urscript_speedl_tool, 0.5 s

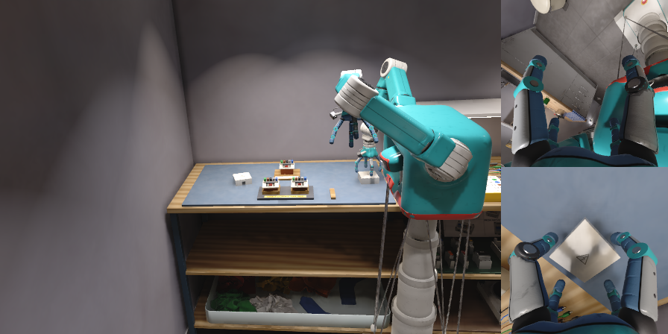R 540 792 1847, 1 100 -1, 4 1 100, 98, tips 0 -56 123, 56 0 123, 0 56 123, -56 0 123. L 320 438 1283, -6 87 -49, 10 50 86, 126, tips 0 73 123, 73 0 123, 0 -73 123, -73 0 123. Base. Camera 864, -3 37 93, 100 7 0

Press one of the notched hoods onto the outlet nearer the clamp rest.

speedl(in_tool([0.000, 0.001, 0.045, 0.00, 0.00, -0.01]), a=5) # right
rq_move(84) # right
set_thumb([0.000, 0.016, 0.001]) # right
set_index([-0.007, 0.000, 0.001]) # right
set_middle([0.000, -0.013, 0.000]) # right
set_ring([0.009, 0.000, 0.001]) # right
speedl(in_tool([0.000, 0.000, 0.000, 0.00, 0.00, 0.00]), a=5) # left
rq_move(0) # left
set_thumb([0.000, 0.000, 0.000]) # left
set_index([0.000, 0.000, 0.000]) # left
set_middle([0.000, 0.000, 0.000]) # left
set_ring([0.000, 0.000, 0.000]) # left
set_base([0.000, 0.000, 0.000])
